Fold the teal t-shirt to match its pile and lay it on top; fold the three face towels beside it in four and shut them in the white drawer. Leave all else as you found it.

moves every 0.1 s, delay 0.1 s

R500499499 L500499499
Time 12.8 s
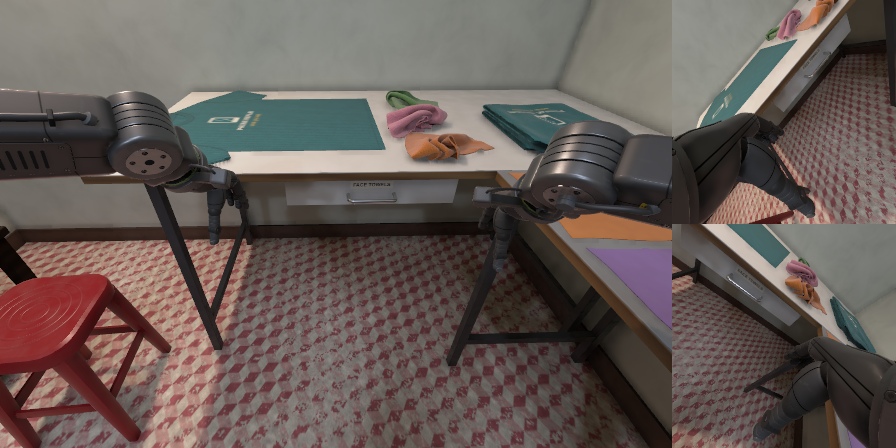C536 R562578344500600500520500598080t513490603i518589604m503590605r489590602l476588586e612530266 L458574354500600500480500402081t513510603i518411604m503410605r489410602l476412586e396517282 E511537

R500498499 L500498499
R500495499e500496501 L500495499e501496501
R500491499e500492501 L500491499e501491501
R500486499e500486501 L500485499e501485501
R500481499e500481501 L500481499e501480501
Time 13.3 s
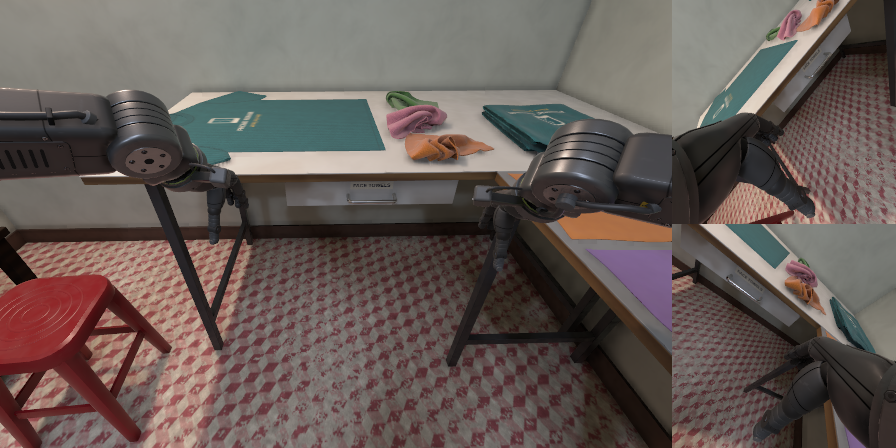C536 R562578344500600500520500598080t513490603i518589604m503590605r489590602l476588586e612530266 L458574354500600500480500402081t513510603i518411604m503410605r489410602l476412586e396517282 E511537

R500476499e500477501 L500476499e501476501
R500471499e500474500 L500471499e501473501
R500467499e499471500 L500467499e501471500
R501467499e499471500 L501467499e501471500
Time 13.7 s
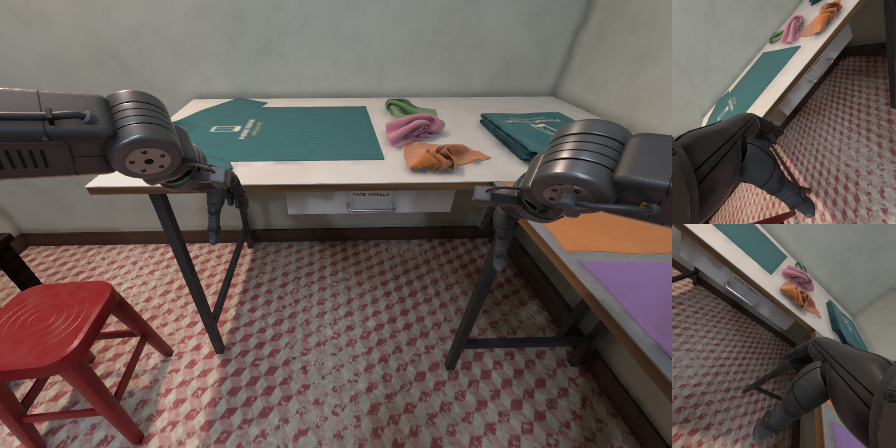C536 R562578344500600500520500598080t513490603i518589604m503590605r489590602l476588586e612530266 L458574354500600500480500402081t513510603i518411604m503410605r489410602l476412586e396517282 E511537

R500470499e499472500 L501470499e501472501
R500471499e500473501 L500471499e501473501
R500472499e500473501 L500471499e501473501
R500472499e500473501 L500471499e501472501
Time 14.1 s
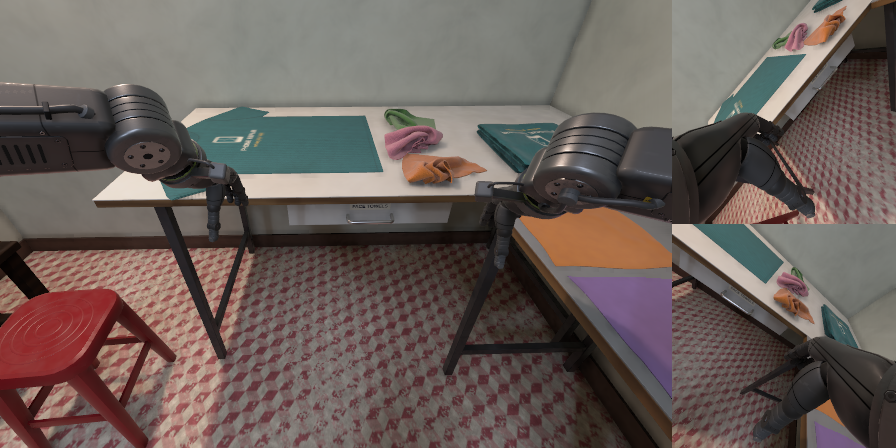C536 R562576344500600500520500598080t513490603i518589604m503590605r489590602l476588586e611529266 L458573354500600500480500402081t513510603i518411604m503410605r489410602l476412586e396516282 E511537

R501472499e500473501 L500471499e501472501
R501473499e500473501 L500473499e501472501
R501472499e500473501 L500472499e501472501
R500471499e499473501 L500472499e501472501
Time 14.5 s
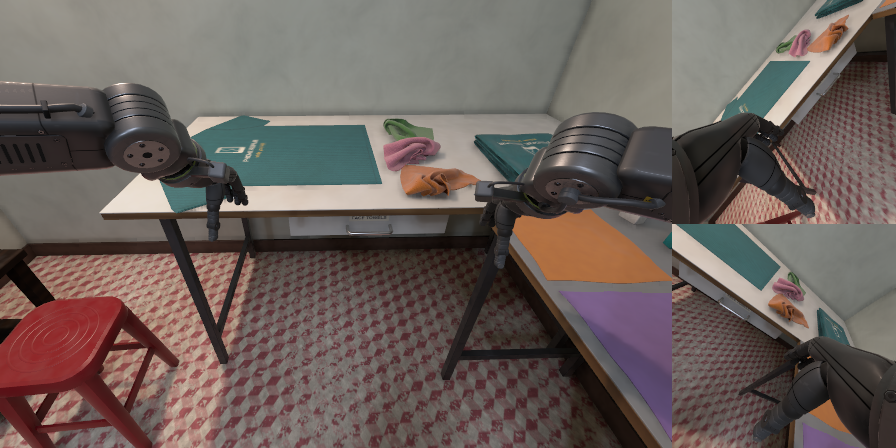C536 R562576344500600500520500598080t513490603i518589604m503590605r489590602l476588586e612529266 L458573354500600500480500402081t513510603i518411604m503410605r489410602l476412586e396516282 E511537

R500472499e499473501 L500472499e501473501
R500473499e499474501 L500473499e501474501
R500475499e500475501 L500474499e501475501
R500475499e500475501 L500475499e501475501
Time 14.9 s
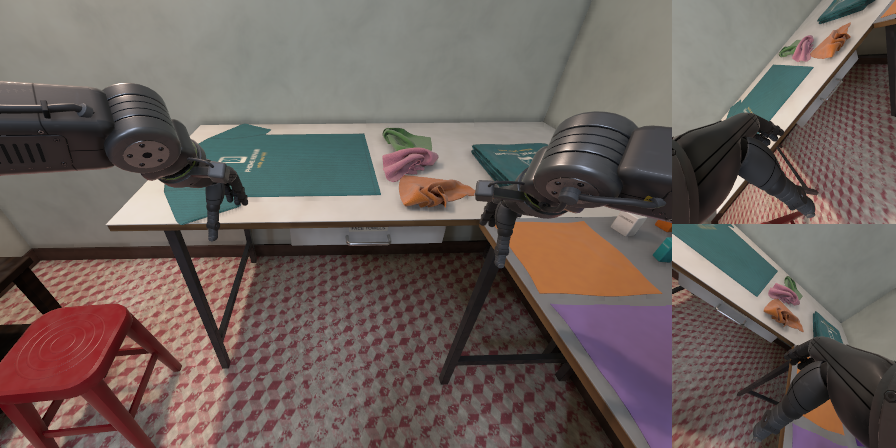C536 R562576344500600500520500598080t513490603i518589604m503590605r489590602l476588586e611529266 L458572354500600500480500402081t513510603i518411604m503410605r489410602l476412586e396516282 E511537

R500475499e500475501 L500475499e501475501
R500475499e500475501 L500475498e501475502
R500474499e500475501 L500474498e501474501
R500473499e500475501 L501473498e501473501
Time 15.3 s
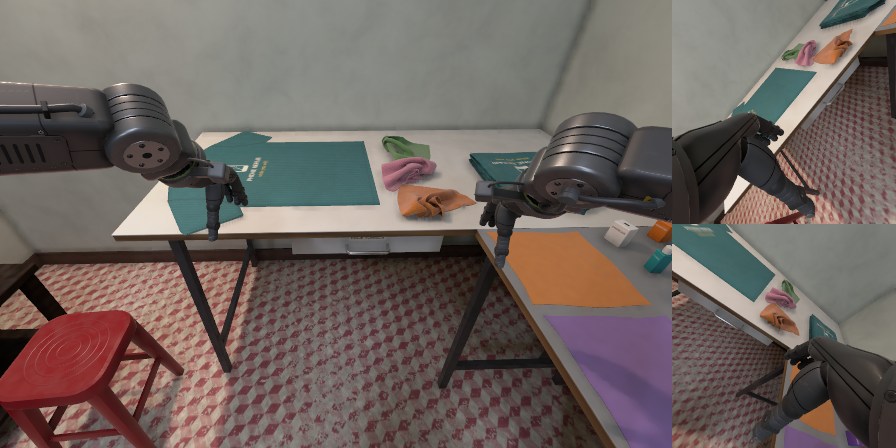C536 R562576344500600500520500598080t513490603i518589604m503590605r489590602l476588586e611529266 L458573354500600500480500402081t513510603i518411604m503410605r489410602l476412586e396516282 E511537

R500473499e500474501 L501472499e501473501
R500473499e500474501 L501473499e501473502
R500472498e500473501 L500472499e501473501
R500472498e500473500 L500472499e501473501
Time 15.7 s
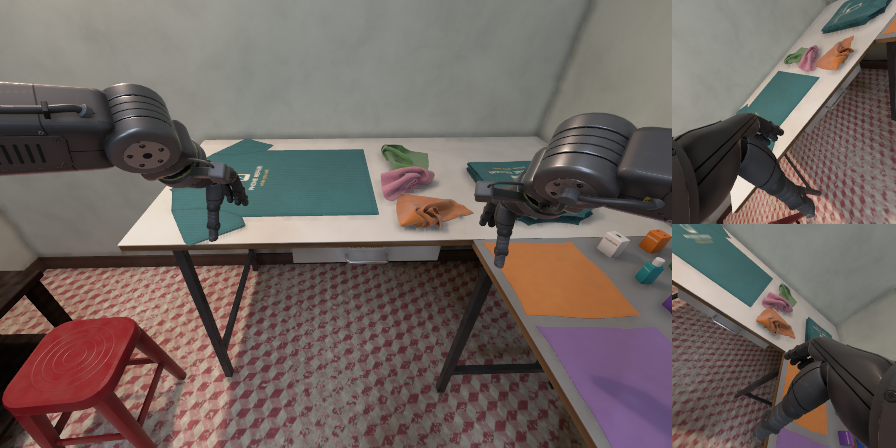C536 R562576344500600500520500598080t513490603i518589604m503590605r489590602l476588586e611529266 L458573354500600500480500402081t513510603i518411604m503410605r489410602l476412586e396516282 E511537

R500473498e500474500 L500473499e501473501
R501473499e500474501 L500473499e501473501
R501473499e500474501 L500473499e501473501
R500474499e499474501 L500474499e501473501
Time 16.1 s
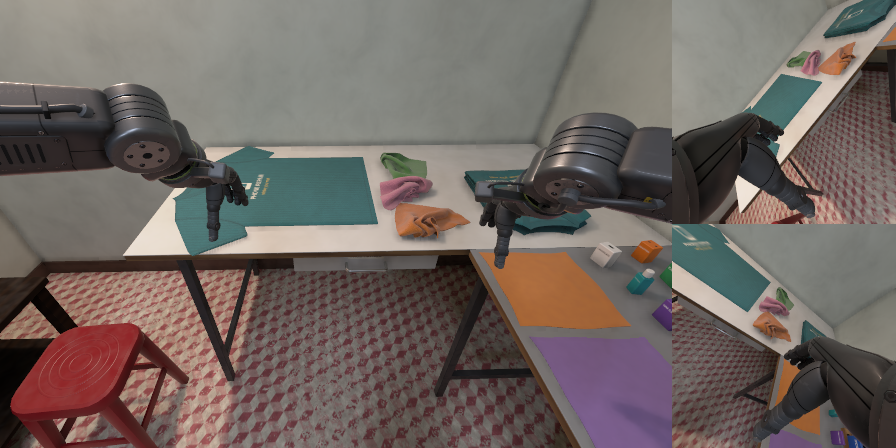C536 R562576343500600500520500598080t513490603i518589604m503590605r489590602l476588586e612529266 L458573354500600500480500402081t513510603i518411604m503410605r489410602l476412586e396516282 E511537

R500476499e499475501 L500476498e501475502
R500480499e500477502 L500479498e501476502
R500484499e500482502 L500484498e501481503
R500490499e500488501 L500490499e501487502
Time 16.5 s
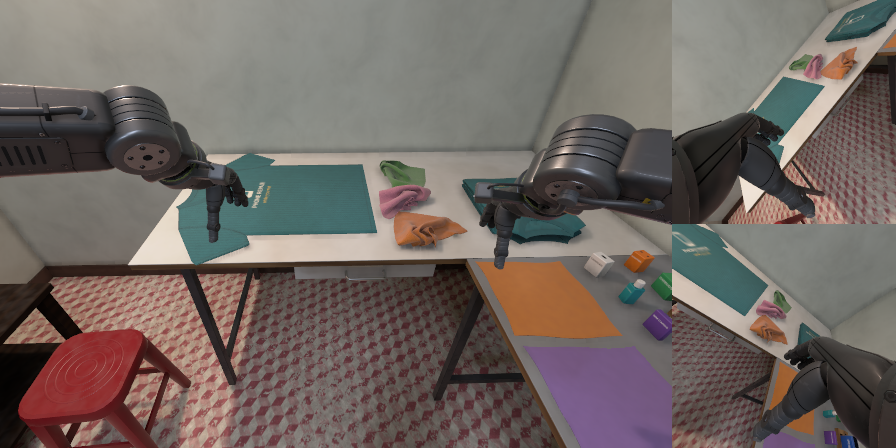C536 R562577344500600500520500598080t513490603i518589604m503590605r489590602l476588586e611529266 L458573354500600500480500402081t513510603i518411604m503410605r489410602l476412586e396516282 E511537

hold
hold
hold
E500501
